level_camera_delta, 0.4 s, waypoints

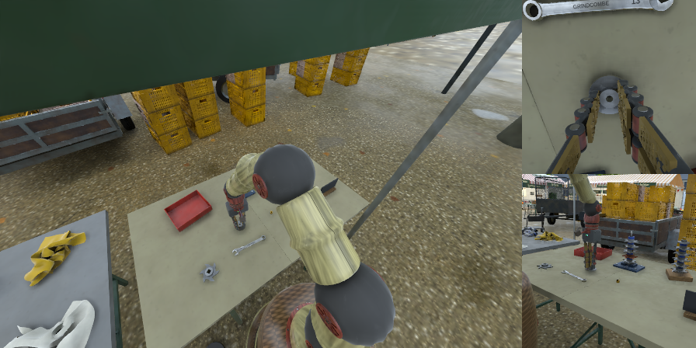R -106 818 454, 0 100 0, -91 0 -42, 23. Base. Camera 856, 0 71 70, 100 0 0

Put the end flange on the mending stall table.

R501511500501500500512 B500500500
